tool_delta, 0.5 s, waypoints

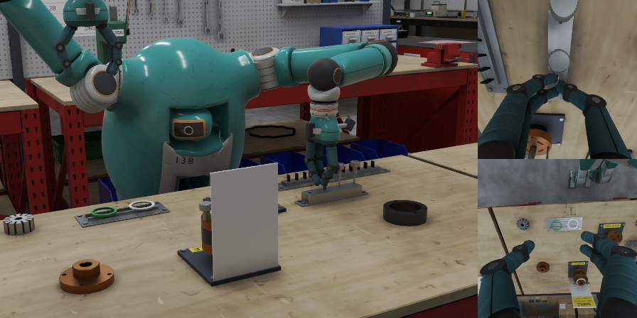R -310 150 1319, 0 100 0, 89 0 45, 72, tips 0 -45 146, 12 44 146, -12 44 146. L 180 410 1362, 0 100 1, 45 1 -89, 0, tips 0 5 144, 12 -9 146, -12 -4 144. Base. Camera 1320, 0 26 97, 100 2 0

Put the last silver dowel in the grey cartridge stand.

R500500500500500500499t500500500i500500501m500500501 L456477446502502548500t500493496i500510496m500503499
